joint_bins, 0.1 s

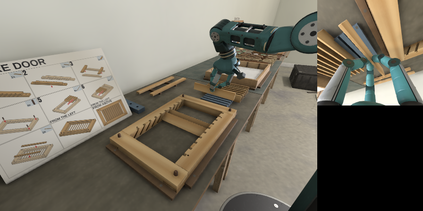R joints 44 13 83 -26 -108 -46, 332 -303 80, 23 -18 -96, 97 1 23, 2, tips 0 -7 151, 12 7 152, -6 3 152. Torso joints 835. Base. Camera 475 393 357, 15 -86 -48, -99 -16 -2

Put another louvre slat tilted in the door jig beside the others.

129 129 129 142 124 127 4 128 128 128 128 128 128 128 128 128 128 128 128 128
